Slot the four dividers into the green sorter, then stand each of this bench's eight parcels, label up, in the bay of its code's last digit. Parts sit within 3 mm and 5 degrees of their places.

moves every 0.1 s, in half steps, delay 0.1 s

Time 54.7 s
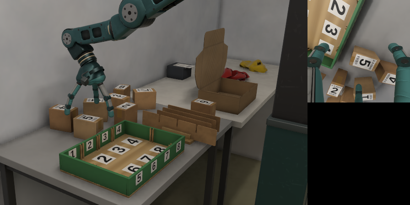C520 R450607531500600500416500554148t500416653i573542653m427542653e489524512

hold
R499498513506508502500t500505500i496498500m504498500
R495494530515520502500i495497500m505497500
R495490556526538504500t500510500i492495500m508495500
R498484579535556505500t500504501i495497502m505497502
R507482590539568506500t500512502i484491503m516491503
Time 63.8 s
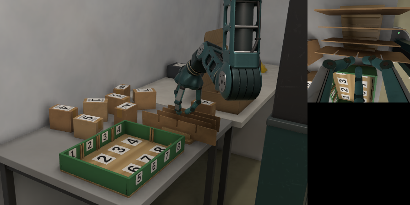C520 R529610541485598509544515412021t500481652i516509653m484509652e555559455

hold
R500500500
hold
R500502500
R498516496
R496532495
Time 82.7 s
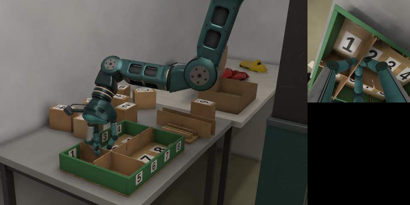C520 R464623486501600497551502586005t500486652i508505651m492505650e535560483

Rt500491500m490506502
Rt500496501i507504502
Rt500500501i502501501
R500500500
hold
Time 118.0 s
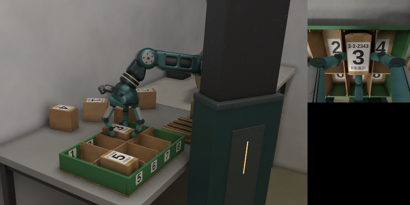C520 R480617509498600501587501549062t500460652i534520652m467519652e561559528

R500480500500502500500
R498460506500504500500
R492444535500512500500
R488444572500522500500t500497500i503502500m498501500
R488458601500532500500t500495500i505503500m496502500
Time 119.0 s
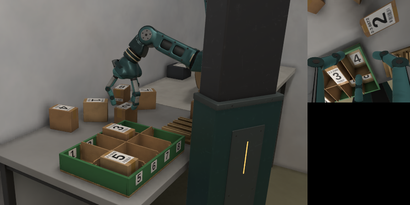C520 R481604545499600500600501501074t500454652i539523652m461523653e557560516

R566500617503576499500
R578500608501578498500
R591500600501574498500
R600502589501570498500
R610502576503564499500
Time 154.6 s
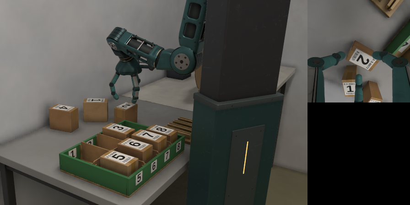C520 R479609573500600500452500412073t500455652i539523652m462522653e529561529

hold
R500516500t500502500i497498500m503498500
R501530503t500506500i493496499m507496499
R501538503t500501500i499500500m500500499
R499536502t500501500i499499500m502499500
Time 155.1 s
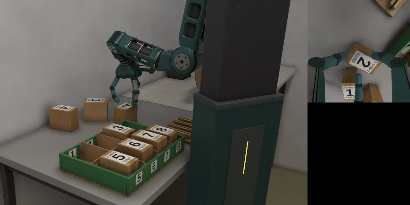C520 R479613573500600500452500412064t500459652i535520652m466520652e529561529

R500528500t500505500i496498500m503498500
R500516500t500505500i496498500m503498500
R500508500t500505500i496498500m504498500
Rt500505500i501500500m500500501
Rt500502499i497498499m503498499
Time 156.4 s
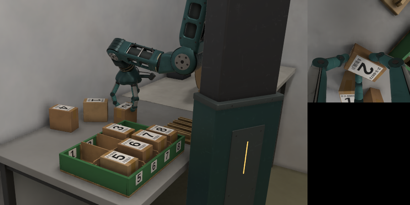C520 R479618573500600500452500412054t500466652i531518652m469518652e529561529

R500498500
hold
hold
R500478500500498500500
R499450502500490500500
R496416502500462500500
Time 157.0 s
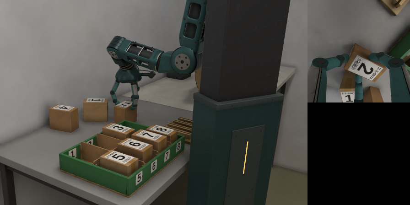C520 R479615574500600500453500412054t500466652i531518652m469518652e529561529

R499394502500436500500
R512394500500422500500
R527412498500426500500
R536452499500448500500i489495497m511495497
R534488498500472500500i489495497m511495497
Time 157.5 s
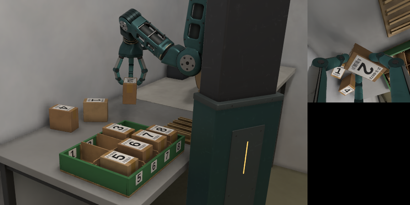C520 R482591574499600501508501400054t500466652i531518652m469518652e534562527

R520504498i489495497m511495497
R507502500i489495497m511495497
Ri489495497m511495497
Ri489495497m511495497
Ri489495497m511496497
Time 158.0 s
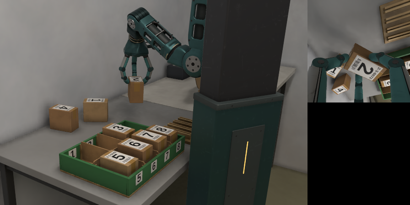C520 R485591574500600500515500401054t500466652i531518652m469518652e539562524

Ri489496497m511496497
Ri489496497m511496497 B499500502
Ri489496497m511496497 B499500510
Ri488496497m511496497 B499500521
R498500499i488496497m512496497 B498500533
Ri488496497m512496497 B497500543
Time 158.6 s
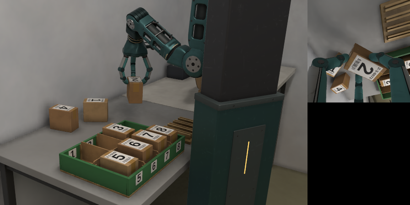C520 R484591572500600500517500402054t500466652i531518652m469518652e538562524

R499500497500498500500i488496497m512496497 B497500552
Ri488496497m512496497 B497500560
Ri488496497m512496497 B496500567
Ri488496497m512496497 B496500573
Ri488496497m512496497 B495500578
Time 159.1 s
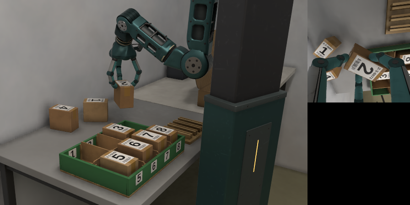C520 R473591556500600500537500407054t500466652i531518652m469518652e536562520

Ri488496497m512496497 B495500581
Ri488496497m512496497 B495500582
Ri488496497m512496497 B495500582
Ri488496497m512496497 B495500581
Ri488496497m512496497 B496500578
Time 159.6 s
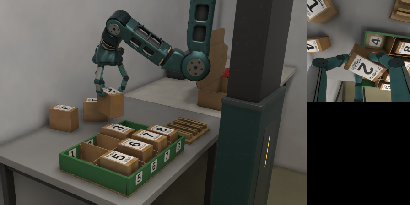C520 R463591530500600500562500422054t500466652i531518652m469518652e534562514

Ri488496497m512496497 B496500573
Ri488496497m512496497 B496500567
Ri488496497m512496497 B496500559
Ri488496497m512496497 B497500550
Ri488496497m512496497 B497500541
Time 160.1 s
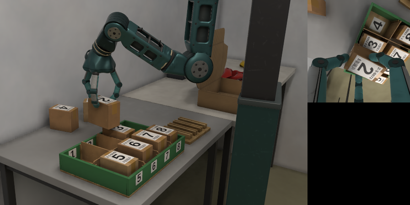C520 R461591506500600500580500440054t500466652i531518652m469518652e534562508

Ri488496497m512496497 B498500531
R499500502i488496497m512496497 B499500520
Ri488496497m512496497
R499500502t500504499i488496497m512497497
Ri487496497m512497497
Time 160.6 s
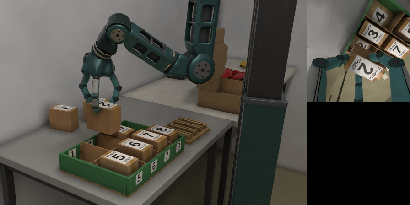C520 R462591497499600500586500449054t500466652i531518652m469518652e534562506

Ri487496497m512497497
Ri487496497m512497497
Ri487496496m512497496
Ri487496496m513497496
Ri487496496m513497496
Ri488496496m512497497
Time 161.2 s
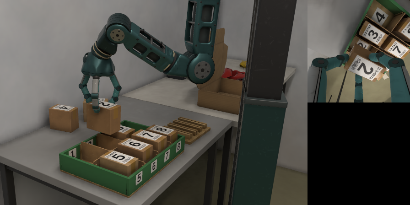C520 R462591497499600500586500448054t500466652i531518652m469518652e534562506

Ri488497497m512497497
Ri487496497m512497497
R500502500i487496497m512497497
R500506500i487496496m512497497
R500514500i487496496m513497497
R500526500i487496496m513497497
R498540499i487497496m513497496
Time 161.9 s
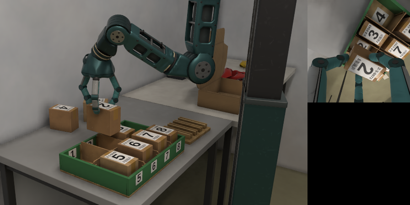C520 R462593497500600500586500448054t500466652i531518652m469518652e535562506

R500556500i487497496m513497496
R500566500i487497496m513497496
R500568500i487497497m512497497
R500562500i487497497m512497497
R502552501i487497497m513497497
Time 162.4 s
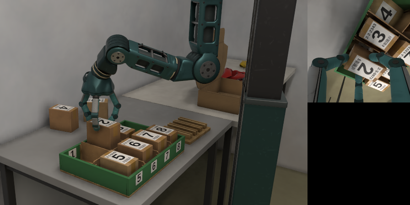C520 R462608497500600500586500448054t500466652i531518652m469518652e539562508

R502538501i487496496m513497497
R500524500i487496496m513497496
R500512500t500502499i493498498m507498498
Rt500501500i499500500m501500500
Rt500499500i501500500m499500500
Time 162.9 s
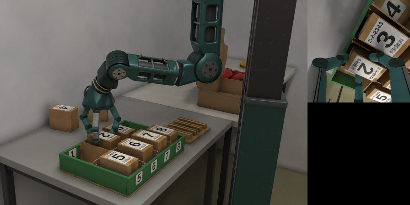C520 R462617497500600500586500448054t500465652i531518652m469518652e540562508

Rt500498500i501501500m499501500
Rt500497500i502501500m499501500
hold
Rm499501500
Ri499500500
hold
Rt500499500i500500501
Rt500498500i501500500
hold
Rt500499501
R498492499
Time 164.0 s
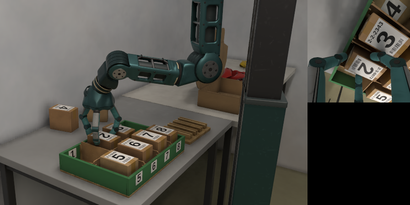C520 R462617497500600500586500448062t500461652i534520652m466520652e540562508

R500476500
R493456512501504498500
R477444537501512498500
R455446564500522500500t500495500i504502501m495503501
R441462586500532500500t500494500i505503501
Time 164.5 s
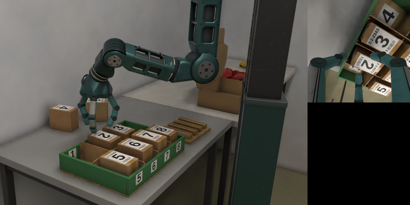C520 R458607502500600500582500443063t500460653i535520652m466520652e537562507

R437480597500542500500i505503500m495503500
R433492602503548499500
R433498602503550499500
R433500602502552501500
R434502601502550501500
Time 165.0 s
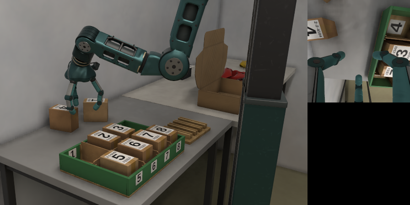C520 R441603528500600500554500416075t500455653i540523652m460523652e517560507

R434504601502546501500
R437506593503538499500
R446512582503528499500
R459516562502518501500
R477520537
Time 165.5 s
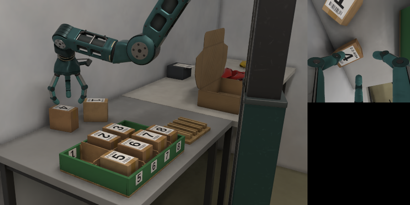C520 R425606551501600500522500402075t500455653i540523652m460523652e494552516

R490518515502504501500
R498510503
hold
hold
hold
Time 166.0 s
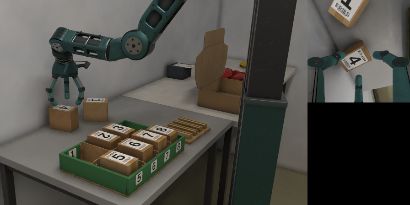C520 R423608555500600501519501402075t500455653i540523652m460523652e490549519

hold
R498500499
hold
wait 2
R499516502
R499530502499498502500
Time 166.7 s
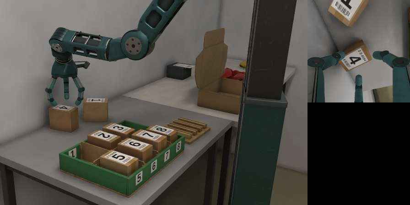C520 R423609555500600501519501402075t500455653i540523652m460523652e490549519

R501536503
R502534501t500503500i498499500m502499500
R500526500t500505500i493496500m507496500
R498518499t500505500i491495500m509495500
Rt500505500i496498500m504498500
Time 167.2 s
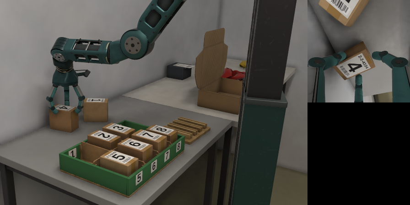C520 R423617555500600500520500402068t500458653i537521652m464521652e489548519

R500502500t500506500m504498500
Rt500504499i497498499m503498499
Rt500506498i491495498m508495498
Rt500509497i487493496m512493496
Ri489494497
R500496500
R500480500m511494497
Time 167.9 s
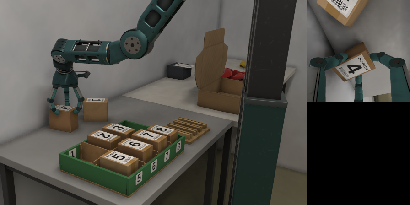C520 R423618555500600500520500402060t500461652i533519652m467519652e489548519

R501460498
R510436495500502500500
R524420489500504500500
R542422482500506500500
R558438475498506499500
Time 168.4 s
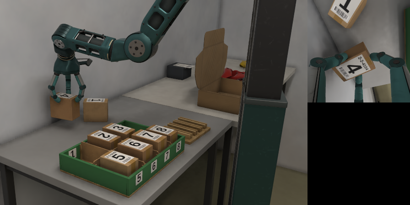C520 R426603553499600501518501402060t500461652i533519652m467519652e492550518

R578454466498508499500
R591468460499508497500
R604484454499510497500
R612494450500510500500
R615498449500512500500
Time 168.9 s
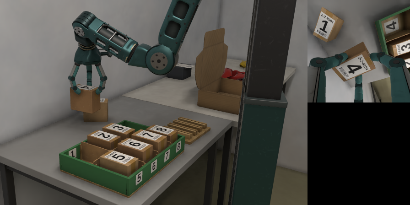C520 R449594544499600500511500401060t500461652i533519652m467519652e508558512

R615500449499512497500
R614504451499510497500
R611508452498508499500
R600512457498508499500
R583516465
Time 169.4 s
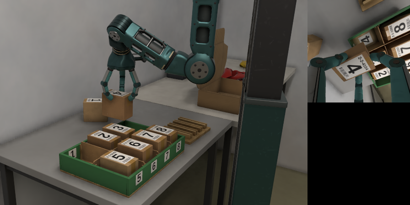C520 R478595531499600500502500400060t500461652i533519652m467519652e537562506

R554520477501502498500
R529520488
R510514495
R501506498498500499500
hold
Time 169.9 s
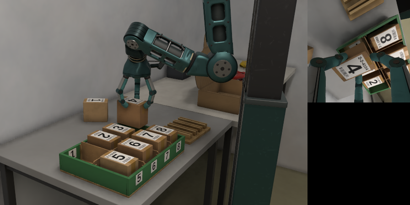C520 R489599527500600501500501400060t500461652i533519652m467519652e552560505

hold
R500516500i489495497
R500536500i489495497
R501552498i489495497
R501556498i489496497
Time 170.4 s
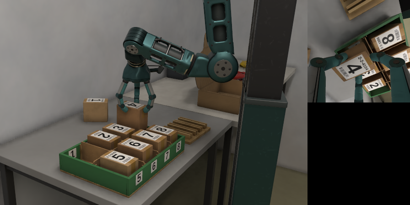C520 R489604527500600500500500400060t500461652i533519652m467519652e552560505

R500552500i489496497
R500544500i489496498
R500530500i489496498
R500518500t500506499i492497498m509495498
Rt500502499i497499499m503498499
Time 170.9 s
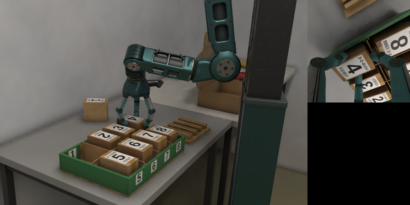C520 R489616527500600500500500400060t500461652i533519652m467519652e554560505

Rt500499500i501500500m499500500
Rt500499500m499501500
Rt500498500i502501500m499501500
Rm499501500
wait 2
Ri501501500
Rm499501500
hold
R500496500
R500478500500502500500
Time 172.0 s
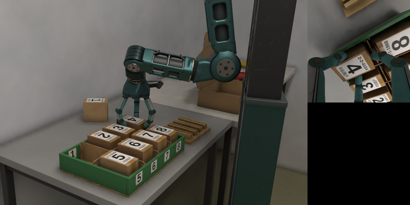C520 R489616527500600500500500400067t500458652i536521652m464521652e554560505

R496458507500504500500
R472446537500514500500
R445448572500528500500t500497500i503502500m497502500
R425462597500544500500t500491500i508505500m492504500
R419480607500556500500t500490500i509505500m491505500
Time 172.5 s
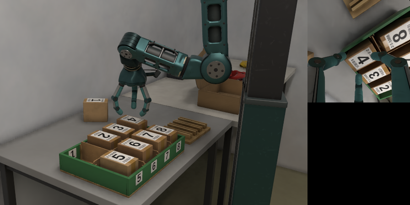C520 R483606534500600500489500401068t500458652i536521652m463521652e545561504

R416492610501562498500
R421498606501564498500
R428500599503560499500
R434500591502554501500
R439502582502544501500
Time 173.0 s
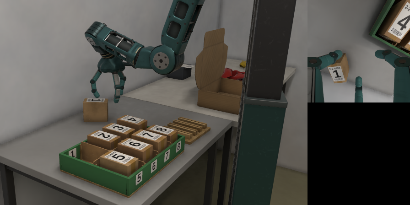C520 R462604561500600499440500420088t500448652i545526652m455526652e510558518

R444504574502536501500
R451510566500526500500
R459514557500520500500
R471520539500512500500
R483522523502506501500
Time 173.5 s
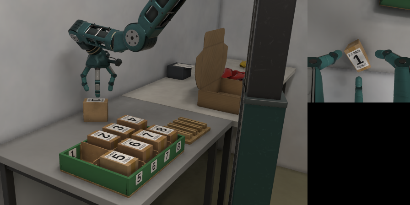C520 R448605580500600499418500442088t500448652i545526652m455526652e489544535

R493514507
hold
R501500498500500500500
hold
hold
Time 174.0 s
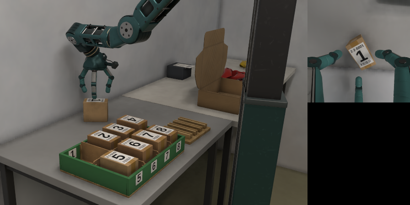C520 R446608583500600500417500445088t500448652i545526652m455526652e486540538

R499516502
R500530500501500498500
R502536501
R500534500t500503500i497499500m503498500
R500528500t500509500i493496500m507496500
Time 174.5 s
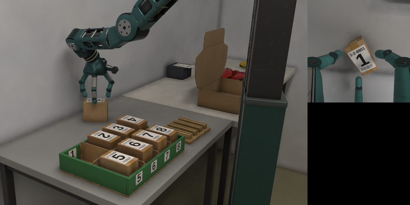C520 R446614583501600500417501445088t500448652i545526652m455526652e484538539

R500516500t500501500i498499500m502499500
R500508500t500505500i494496500m506497500
Rt500502500i498499500m502499500
Rt500505500i496498500m504498500
Rt500505500i496498500m504498500
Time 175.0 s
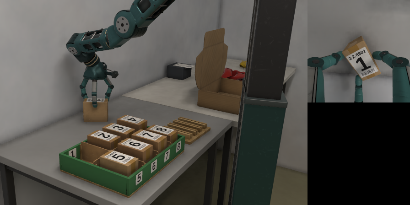C520 R446618583500600500417501445074t500455652i539523652m461523652e482536540

hold
Rt500501500i498499500m502499500
Rt500504499i493496499m506497499
Rt500507498i488493497m510494498
R500498500t500508498i487493497m511494498
R500482500t500509499i486492497m511494498
R500462500500498500500m510495498
R499444494500490500500t500507499
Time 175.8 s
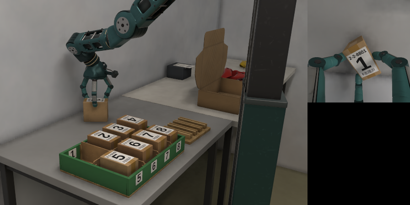C520 R446616583500600500417501445065t500460652i538522652m466520652e483537539

R500434488500482500500i487493497
R500430477500474500500t500503499i490494498m505497499
R501434465500468500500t500502499i492495498m503498499
R500440448500460500500t500501500i493496499m502499500
R500448432500452500500
